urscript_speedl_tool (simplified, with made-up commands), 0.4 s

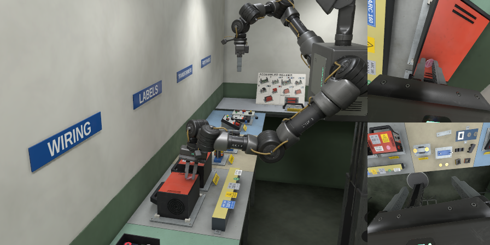R 287 253 1857, 0 100 0, 14 0 99, 110. L 20 628 1348, -15 99 2, -98 -15 13, 18. Base. Camera 1612, 0 28 96, 100 1 0

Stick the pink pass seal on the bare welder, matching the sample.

right: speedl(in_tool([0.000, 0.000, 0.000, 0.00, 0.00, 0.00]), a=5)
right: rq_move(0)
left: speedl(in_tool([-0.001, -0.009, 0.019, 0.27, -0.01, -0.02]), a=5)
left: rq_move(212)
set_base([0.000, 0.000, 0.000])
